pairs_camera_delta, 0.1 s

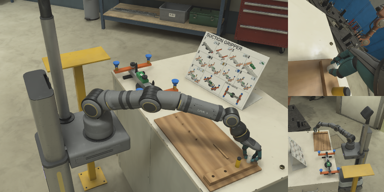R 435 254 1263, -1 82 58, 92 24 -32, 12, tips 12 26 105, 21 50 106, 6 51 105. Base. Camera 1885, 1 -82 -57

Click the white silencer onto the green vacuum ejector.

position x=+0 y=-11 z=-7 grip=-12 thumb thumb_x=+1 thumb_y=+5 thumb_z=-1 index index_x=-1 index_y=-4 index_z=-1 middle middle_x=+0 middle_y=-1 middle_z=+0 | base forward=+0 left=+0 turn_left=+0.0
